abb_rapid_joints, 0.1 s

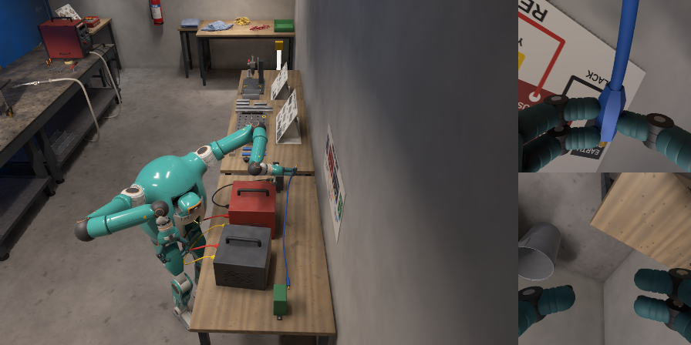R joints 103 89 -68 121 97 -92 -19, 423 -294 341, 33 -8 -94, 26 96 1, 43, tips 0 -30 130, 12 29 131, -12 29 131. L joints 110 88 -96 127 42 -112 47, 458 472 383, 45 84 -32, -86 31 -41, 11, tips 0 17 132, 12 -11 131, -12 -10 129. Torso joints 483. Base. Camera 1375 -810 1565, -54 59 -60, 74 67 -1
T_ROB_R: MoveAbsJ [103.0,88.8,-67.7,120.8,97.1,-91.6,-18.6], vmax, fine, tool0;
T_ROB_R: g_MoveTo 42.7;
T_ROB_R: Set_thumb [0.0,-30.5,129.8];
T_ROB_R: Set_index [11.5,29.3,130.7];
T_ROB_R: Set_middle [-11.5,29.3,130.8];
T_ROB_L: MoveAbsJ [110.2,88.5,-96.2,126.6,41.8,-112.1,47.4], vmax, fine, tool0;
T_ROB_L: g_MoveTo 10.6;
T_ROB_L: Set_thumb [0.0,17.1,131.8];
T_ROB_L: Set_index [11.5,-11.1,130.9];
T_ROB_L: Set_middle [-11.5,-10.0,128.9];
Set_torso [483.2];
Set_base [0.0,0.0,0.0];

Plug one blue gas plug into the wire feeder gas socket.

T_ROB_R: g_MoveTo 42.8;
T_ROB_R: Set_thumb [0.0,-30.9,129.9];
T_ROB_R: Set_index [11.5,29.9,130.6];
T_ROB_R: Set_middle [-11.5,29.1,130.6];
T_ROB_L: MoveAbsJ [111.5,91.4,-97.4,131.4,32.9,-111.8,41.2], vmax, fine, tool0;
T_ROB_L: g_MoveTo 0.0;
T_ROB_L: Set_thumb [0.0,-5.6,110.6];
T_ROB_L: Set_index [11.5,5.3,119.6];
T_ROB_L: Set_middle [-11.5,1.1,125.8];
Set_base [-0.1,0.0,0.0];
